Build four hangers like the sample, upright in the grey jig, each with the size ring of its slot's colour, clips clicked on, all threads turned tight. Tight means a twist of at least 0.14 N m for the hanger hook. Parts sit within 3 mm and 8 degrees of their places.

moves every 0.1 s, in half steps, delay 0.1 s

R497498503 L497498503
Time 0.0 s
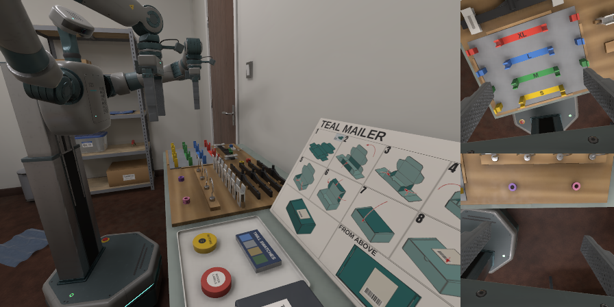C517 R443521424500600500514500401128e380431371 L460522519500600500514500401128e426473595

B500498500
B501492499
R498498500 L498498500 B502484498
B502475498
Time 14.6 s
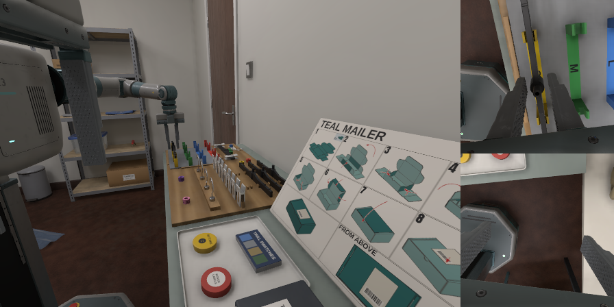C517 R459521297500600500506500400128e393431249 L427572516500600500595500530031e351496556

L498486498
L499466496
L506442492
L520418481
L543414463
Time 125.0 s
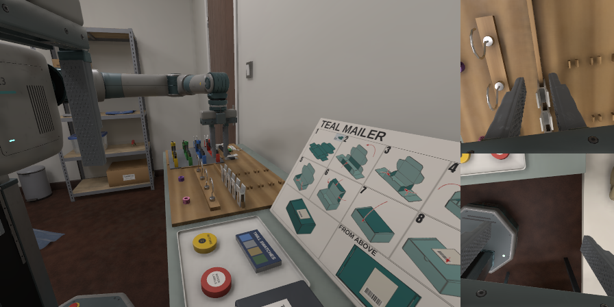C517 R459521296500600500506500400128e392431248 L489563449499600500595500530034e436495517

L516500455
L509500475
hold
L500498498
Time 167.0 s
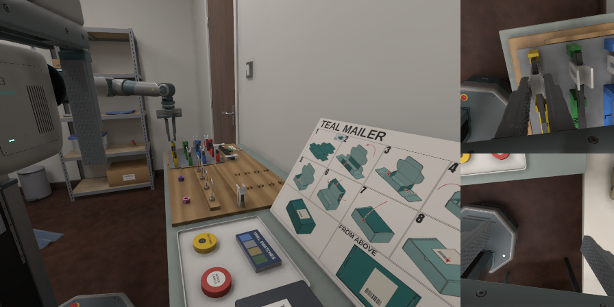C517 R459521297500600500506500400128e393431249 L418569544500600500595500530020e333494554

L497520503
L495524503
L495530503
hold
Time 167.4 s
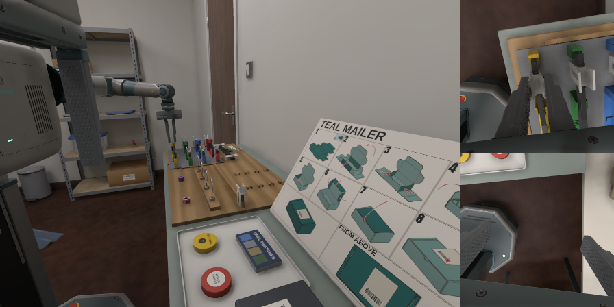C517 R459521296500600500506500400128e393431249 L418570544501600501595499530020e333494554

L495528503
hold
hold
L496516501
L498504498498500502514
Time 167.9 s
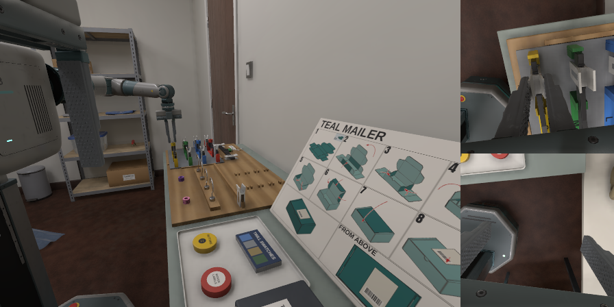C517 R459522296500600500506500400128e393431249 L418570544501600501595498530020e333494554

L498502498
hold
hold
L495490497
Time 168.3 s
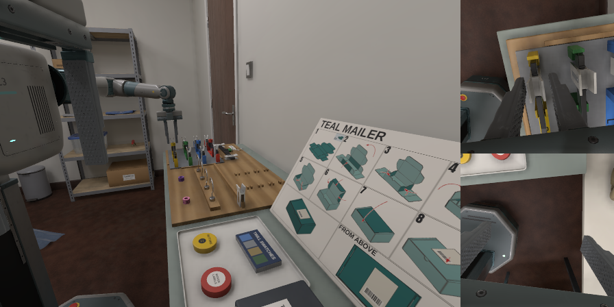C517 R460521297500600500506500400128e393431249 L418571544500600500595500530034e334494554

L497474497e500504502
L503456493e504504501
L515438474e521504503
L529432448e543500507
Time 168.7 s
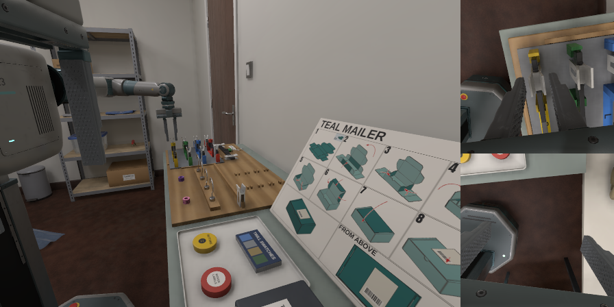C517 R459521297500600500506500400128e393431249 L418567543500600500595500530034e333494554

L549448417e572500510
L562470394
L569490380
L570498375
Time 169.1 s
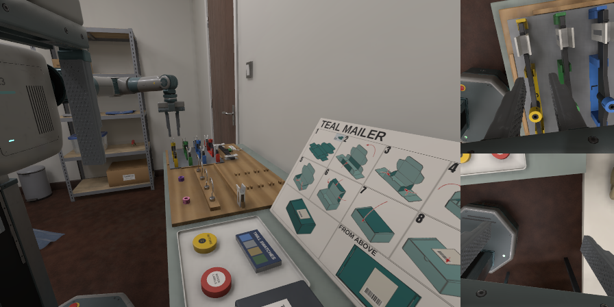C517 R459521297500600500506500400128e393431249 L426559530500600500595500530034e343494555

L570500375
L570500375
Re504500501 L572500375e642494482
L572500377e644492473
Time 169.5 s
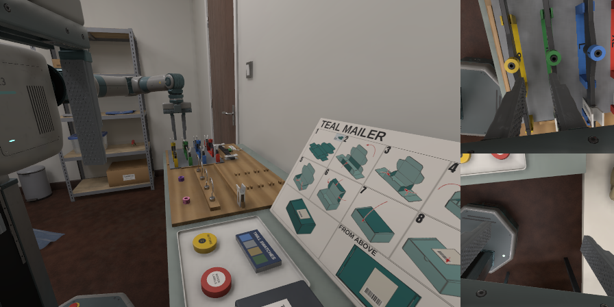C517 R459521297500600500506500400128e393431249 L438559510500600500595500530034e364494555

L572498377e644494465
L572500377e644494455
L572500375
L572500377
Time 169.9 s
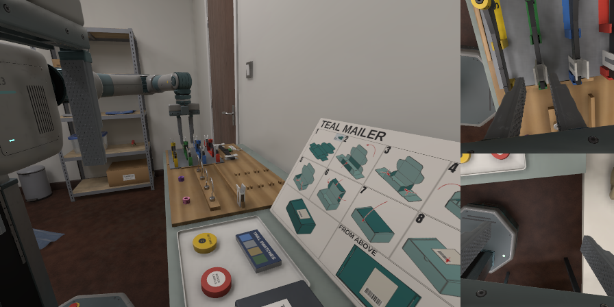C517 R459521297500600500506500400128e393431248 L451559489500600500595500530034e388493550

L570500375
L570500377
L570500375
L572498377e620498407
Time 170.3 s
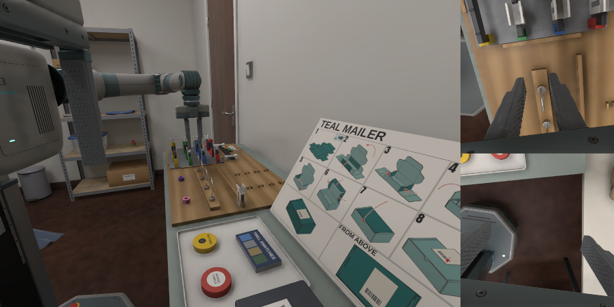C517 R459521297500600500506500400128e393431248 L463560468500600500595500530034e411493539

L572498377e613498402
L572500377e605496396
L570502377e598498391
L570502377
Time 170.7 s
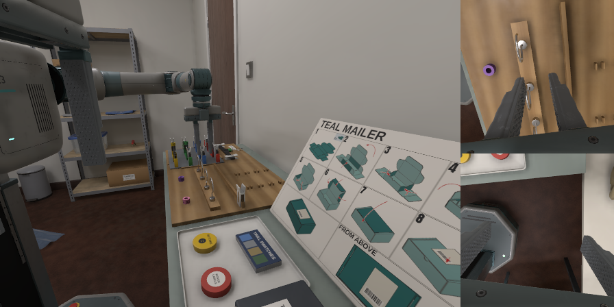C517 R459521297500600500506500400128e393430248 L476560448500600500595500530034e431492523

L571498379
L571498379
L571500379
L571500379
